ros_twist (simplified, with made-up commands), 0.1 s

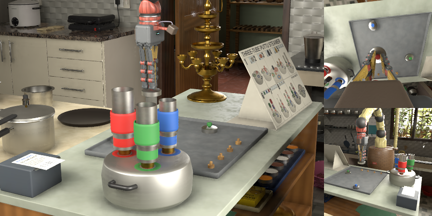R 721 138 213, 0 0 -100, 1 -100 0, 16. Base. Camera -153 1505 571, 50 -82 -26, -85 -52 -1

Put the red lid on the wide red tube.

twist: {linear: {x: -0.066, y: 0.207, z: 0.090}, angular: {x: 0.00, y: 0.00, z: 0.00}}
gripper: {position: 0.009}
cmd_vel: {linear: {x: 0.000, y: 0.000}, angular: {z: 0.00}}
